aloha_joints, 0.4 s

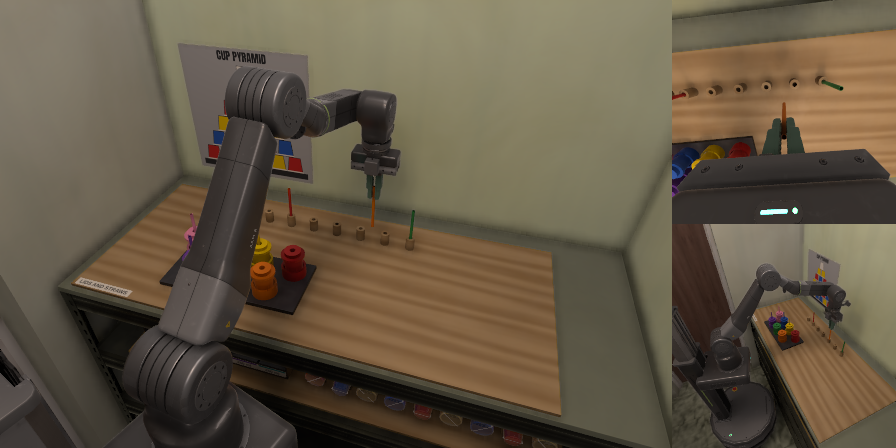R joints -10 51 52 0 77 -6, 706 52 190, 0 0 -100, 29 -96 0, 7. Torso joints 475. Base. Camera -146 -439 826, 65 47 -60, 58 -82 -1
[-0.181, 0.891, 0.909, 0.000, 1.338, -0.112, 0.06, 0.475, 0.000, 0.000, 0.000]

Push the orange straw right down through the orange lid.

[-0.274, 0.696, 1.227, 0.001, 1.218, -0.019, 0.06, 0.475, 0.000, 0.000, 0.000]
